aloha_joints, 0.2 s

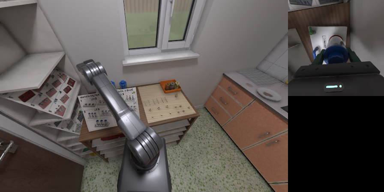R joints -43 74 26 0 80 -59, 653 460 144, 0 0 -100, 98 20 0, 71. Torso joints 535. Base. Camera -87 5 777, 69 1 -72, 2 -100 0
[-0.748, 1.289, 0.461, -0.005, 1.388, -1.027, 0.64, 0.535, 0.000, 0.000, 0.000]

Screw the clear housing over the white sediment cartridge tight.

[-0.749, 1.290, 0.463, -0.005, 1.389, -0.651, 0.55, 0.535, 0.000, 0.000, 0.000]
